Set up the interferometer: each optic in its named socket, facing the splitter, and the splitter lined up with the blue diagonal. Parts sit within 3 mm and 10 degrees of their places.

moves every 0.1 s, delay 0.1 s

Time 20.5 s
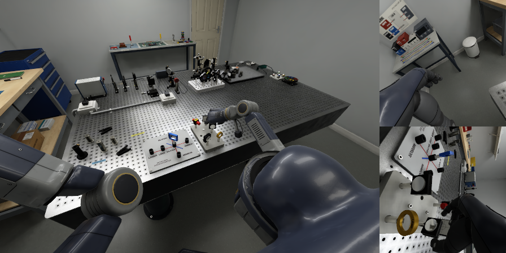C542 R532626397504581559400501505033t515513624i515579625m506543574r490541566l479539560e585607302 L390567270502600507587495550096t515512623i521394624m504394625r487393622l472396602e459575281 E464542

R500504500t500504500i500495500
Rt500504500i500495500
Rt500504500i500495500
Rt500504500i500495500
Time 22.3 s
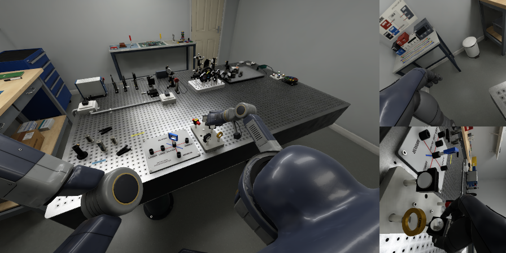C542 R532629398504581559400501505021t515520624i515570625m507544565r491541557l479540553e584608302 L390567270502600507587495550096t515512623i521394624m504394625r487393622l472396602e459575281 E464542

hold
hold
R500492498
R500483498
R496473497501501500500e506487507
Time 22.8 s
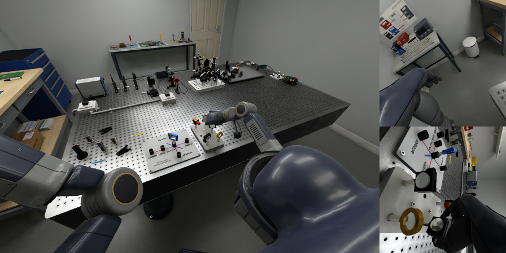C542 R532627398504581559400501505022t515520624i515570625m507545563r490542557l478541552e584607302 L390567270502600507587495550096t515512623i521394624m504394625r487393622l472396602e459575281 E464542

R491466495501504500500e506485509
R483469491500513500500e503490508
R473479487501523500500t500517496i503482495r500501499l500501499
R466488485502530500500
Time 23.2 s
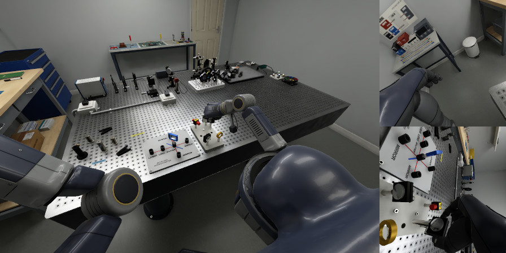C542 R527615396512580558402501518022t515520624i515570625m507545563r490542557l478541552e586603305 L390567270502600507587495550096t515512623i521394624m504394625r487393622l472396602e459576281 E464542

R465494484502533500500
R465497485502533500500
R466498486502534500500
R466498487502534500500
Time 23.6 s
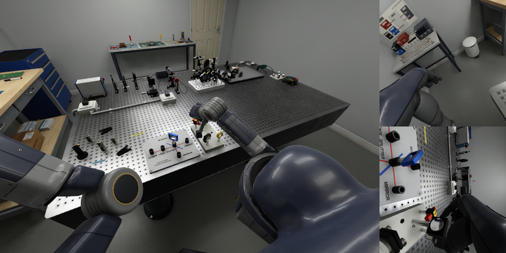C542 R513613390538579548421501561022t515520624i516570625m507545563r490543556l478542551e578605313 L390567270502600507587495550096t515512623i521394624m504394625r487393622l472396602e459576281 E464542

R466498486502533500500
R467501486502527499500
R470505487502518499500
R480511491501509500500
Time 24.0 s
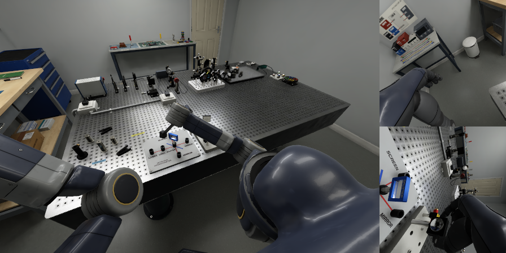C542 R500614383556578530454499589022t515520624i516570625m507545563r490543556l478542551e556603328 L390567270502600507587495550096t515512623i521394624m504394625r487393622l472396602e460576281 E464542

R492515495500503500500e492503500
R499512497
hold
R500500499
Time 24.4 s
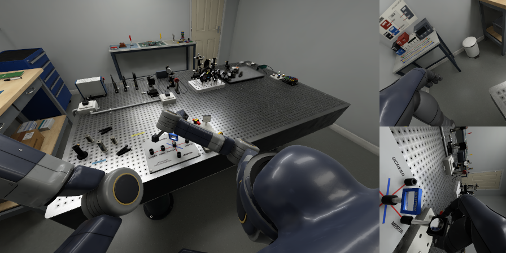C542 R496619382557578527458499591022t515520624i516570625m507545563r490543556l478542551e550604329 L390567270502600507587495550096t515512623i521394624m504394625r487393622l472396602e459576281 E464542

hold
hold
R500500499
R500502500
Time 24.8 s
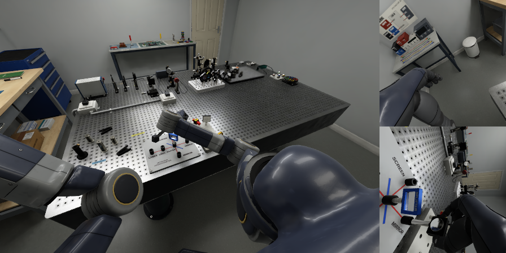C542 R496620382557578527458499591022t515520624i516570625m507545563r490543556l478542551e550605329 L390567270502600507587495550096t515512623i521394624m504394625r487393622l472396602e460576281 E464542

R500504500
R500505499
R500505499t502517497
R499504499
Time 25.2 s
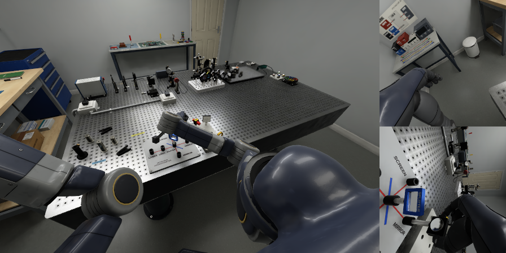C542 R496622382557578527458499591022t515520624i516570625m507545563r490543556l478542551e550605328 L390567270502600507587495550096t515512623i521394624m504394625r487393622l472396602e459576281 E464542

R499504498
R500504498i501483495
R500505499
R500505499
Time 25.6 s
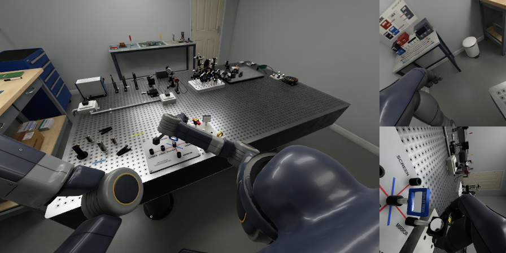C542 R496624383557578527458499591022t515520624i515569625m507545563r490543556l478542551e550606328 L390567270502600507587495550096t515512623i521394624m504394625r487393622l472396602e460576281 E464542

R499504498
R500504499
R500505499
R500504499
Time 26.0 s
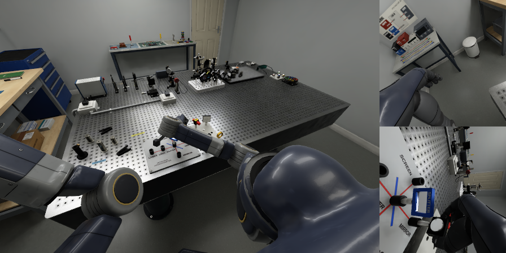C542 R496627383557578527458499591022t515520624i515569625m507545563r490543556l478542551e551608327 L390567270502600507587495550096t515512623i521394624m504394625r487393622l472396602e459576281 E464542

hold
hold
Rt502516497i502487497
R500500499t501507499i501494499
Rt500499500i500501500
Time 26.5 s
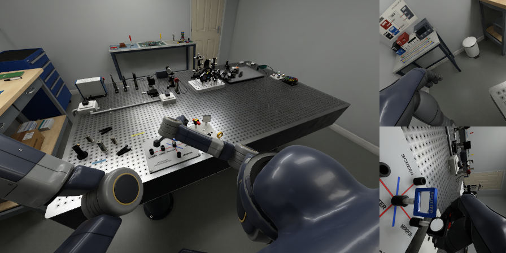C542 R496628383557578527458499591022t515520624i515569625m507545563r490543556l478542551e551608326 L390567270502600507587495550096t515512623i521394624m504394625r487393622l472396602e459576281 E464542

Rt500498500i500502500
Rt500497500i500503500
Rt501496500i500504500
Rt501491500i500510500m500499504r500499504l501498502
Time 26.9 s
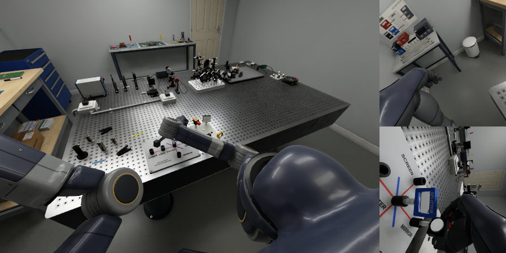C542 R496628383557578527458499591027t514516624i515573625m507545563r490543556l478542551e551608326 L390567270502600507587495550096t515512623i521394624m504394625r487393622l472396602e459576281 E464542

Rt501494500i500510500m500500506l500499502
R499499498t500501500i500502500m500500506r500498507l500499504
R497493497t500496500i500507500m500500506l500499503
R495485496t500492500i500510500m500499505r500500504l501498505
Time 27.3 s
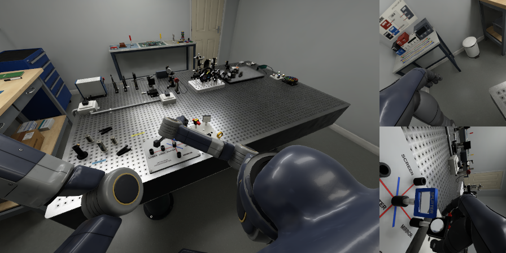C542 R496627382557578527458499591035t515512625i515580625m507544570r490541562l478541555e550608326 L390567270502600507587495550096t515512623i521394624m504394625r487393622l472396602e459576281 E464542

R495476496500499500500m500499504r500500502
R497469498500497500500r500500502l501499504e497484512
R505470504500490499500l500500502
R516478512500482499500r500500501
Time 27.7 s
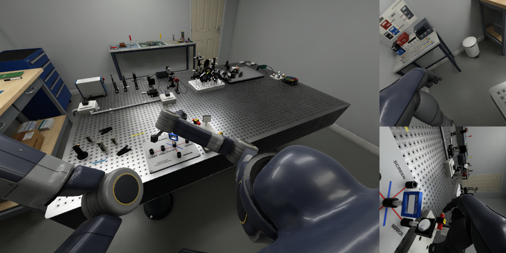C542 R494617382556578529455499589048t515503625i515591625m507543574r490541565l479539559e549604329 L390568270502600507587495550096t515512623i521394624m504394625r487393622l472396602e460576281 E464542

R525487517500475500500r500499501
R529493518500470500500
R530497518500467499500e551500471
R530500518501467499500e547495470
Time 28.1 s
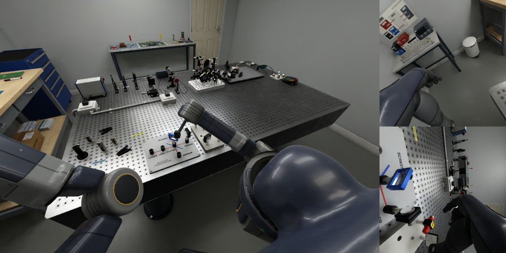C542 R504612391542577548424500565049t515503624i515591625m507543574r490540566l478539559e565603324 L390568270502600507587495550096t515512623i521394624m504394625r487393622l472396602e459576281 E464542

R529501518501467500500e539492473
R529502519500468500500
R530503521500470500500
R531505523501472500500
